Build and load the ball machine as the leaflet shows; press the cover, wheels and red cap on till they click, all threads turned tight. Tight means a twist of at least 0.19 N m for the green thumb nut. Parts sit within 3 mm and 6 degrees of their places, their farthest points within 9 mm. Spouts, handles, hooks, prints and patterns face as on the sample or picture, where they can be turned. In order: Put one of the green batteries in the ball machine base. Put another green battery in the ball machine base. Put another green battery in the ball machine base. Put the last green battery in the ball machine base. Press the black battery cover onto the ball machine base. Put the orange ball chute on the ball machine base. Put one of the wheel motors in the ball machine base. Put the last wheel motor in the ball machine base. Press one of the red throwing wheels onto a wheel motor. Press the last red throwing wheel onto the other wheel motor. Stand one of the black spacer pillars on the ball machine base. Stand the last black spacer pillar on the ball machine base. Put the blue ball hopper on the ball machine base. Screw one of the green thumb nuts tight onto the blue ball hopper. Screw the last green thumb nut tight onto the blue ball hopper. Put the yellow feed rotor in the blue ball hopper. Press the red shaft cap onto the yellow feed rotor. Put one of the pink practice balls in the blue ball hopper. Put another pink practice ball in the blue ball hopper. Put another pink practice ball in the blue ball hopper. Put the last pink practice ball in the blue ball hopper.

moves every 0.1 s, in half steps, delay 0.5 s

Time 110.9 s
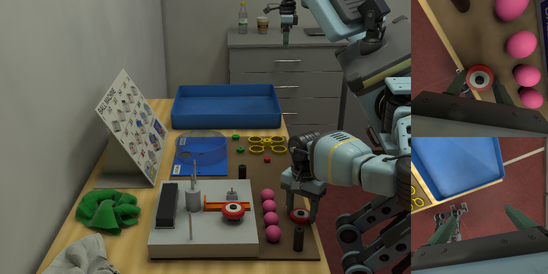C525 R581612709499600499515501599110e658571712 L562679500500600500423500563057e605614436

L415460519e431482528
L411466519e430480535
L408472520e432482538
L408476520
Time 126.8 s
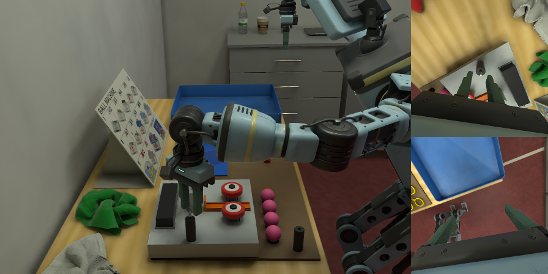C525 R581612709499600499515501599110e658570713 L492645466499600500428500570031e569603459

L607530508
L606530507503504499500
L606530507503504499500
L604532506501504498500e590520475
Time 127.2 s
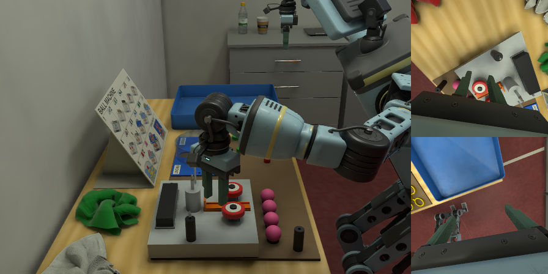C525 R581612709499600499515501599110e658570713 L509643467499600499430500571036e585606445

L597532507e586522479
Re498506499 L578536505501502498500e572518489
L556538503e557510492
L532538502501502498500e536506495
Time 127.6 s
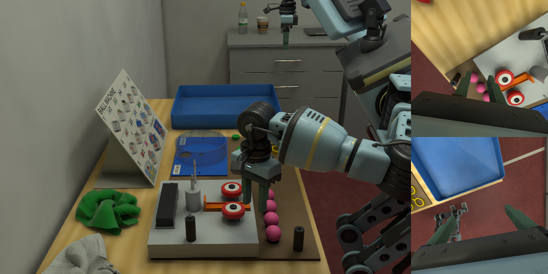C525 R581612709499600499515501599110e658570713 L532649468499600500432500573036e605610436

L515534501e517502497
L504522500e507500499
L502512501e503500499
Le501500498
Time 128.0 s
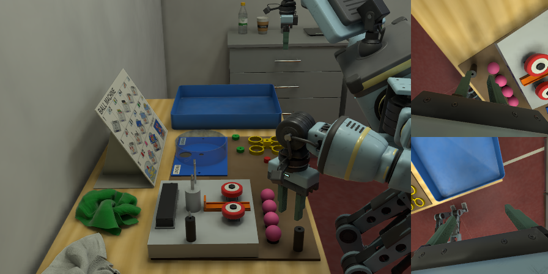C525 R581611709499600499515501599110e658572712 L551657468499600500433500575036e621613433

hold
hold
hold
hold
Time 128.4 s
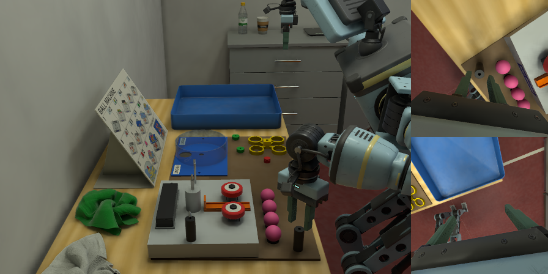C525 R581612709499600499515501599110e658572712 L555663468500600500434500575036e623614433

L498512499
L498526499
L498536499
L500538500
L500530500502500501500
